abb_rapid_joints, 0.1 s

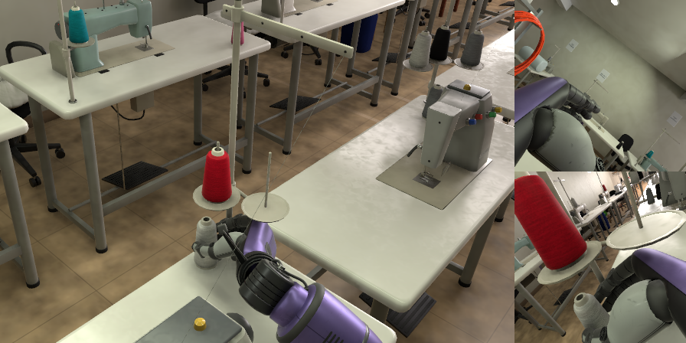R joints 16 16 27 103 -43 -77 120, 662 -977 86, 65 -57 -50, -66 -75 0, 50, tips 26 43 218, 37 119 220, 7 119 220, -22 115 213, -48 119 191. L joints 43 53 -37 143 37 -28 112, 562 45 480, -2 -100 -9, -97 4 -24, 168, tips 26 18 216, 37 -182 218, 7 -183 219, -22 -184 213, -49 -181 180. Torso joints 405. Camera 681 96 1008, -9 -83 -55, -100 7 6
T_ROB_R: MoveAbsJ [15.7,15.8,26.6,102.7,-42.6,-76.5,120.1], vmax, fine, tool0;
T_ROB_R: g_MoveTo 49.7;
T_ROB_R: Set_thumb [26.2,43.2,218.2];
T_ROB_R: Set_index [36.6,119.4,219.7];
T_ROB_R: Set_middle [7.1,118.7,219.5];
T_ROB_R: Set_ring [-21.7,115.2,212.9];
T_ROB_R: Set_little [-48.0,119.0,191.1];
T_ROB_L: MoveAbsJ [43.1,53.1,-37.5,143.1,36.8,-27.9,111.5], vmax, fine, tool0;
T_ROB_L: g_MoveTo 168.0;
T_ROB_L: Set_thumb [26.2,18.5,216.2];
T_ROB_L: Set_index [36.9,-182.3,218.3];
T_ROB_L: Set_middle [6.9,-182.9,219.3];
T_ROB_L: Set_ring [-21.9,-184.0,212.7];
T_ROB_L: Set_little [-49.1,-180.8,180.0];
Set_torso [404.6];

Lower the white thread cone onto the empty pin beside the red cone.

T_ROB_R: MoveAbsJ [15.8,15.8,26.6,102.5,-42.7,-76.4,120.2], vmax, fine, tool0;
T_ROB_R: g_MoveTo 33.3;
T_ROB_R: Set_thumb [28.2,67.2,212.2];
T_ROB_R: Set_index [36.6,109.4,216.7];
T_ROB_R: Set_middle [7.1,114.7,217.5];
T_ROB_R: Set_ring [-21.7,115.8,212.9];
T_ROB_R: Set_little [-48.0,119.5,191.1];
